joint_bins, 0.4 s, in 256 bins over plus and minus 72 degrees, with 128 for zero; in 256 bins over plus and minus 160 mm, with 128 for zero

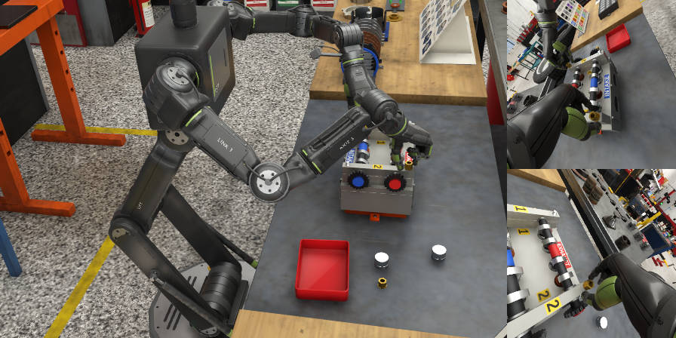R joints 53 20 -33 84 47 -82 -4, 597 -108 168, 0 0 -100, 80 60 0, 15, tips 16 26 124, 15 68 126, 7 43 74, -9 40 65, -21 39 60. L joints 65 48 -64 112 79 -65 -4, 448 109 168, 0 1 -100, -46 89 1, 14, tips 15 -26 125, 15 -68 125, 7 -43 74, -10 -40 66, -21 -39 59. Torso joints 462. Base. Camera 559 -1371 1026, -23 79 -57, 97 22 -7

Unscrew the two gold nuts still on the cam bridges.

127 113 121 134 72 99 208 19 128 132 128 128 124 128 128 128 128 128 128 128 128 128 128 135 109 129 91 168 92 34 18 128 123 128 128 131 128 128 128 128 128 128 128 128 128 128 128 128 128 128
